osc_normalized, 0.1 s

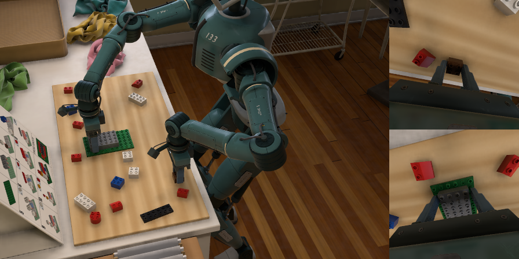R 528 83 837, 0 -1 -100, 3 -100 1, 73. L 290 302 832, 0 0 -100, 2 -100 0, 35. Base. Camera 584 1429 2035, -22 -72 -66, -96 27 3

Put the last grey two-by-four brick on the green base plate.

[0.000, 0.000, 0.000, 0.000, 0.000, 0.000, -0.37, 0.000, 0.000, 0.000, 0.000, 0.000, 0.000, 0.68, 0.000, 0.000, 0.000]
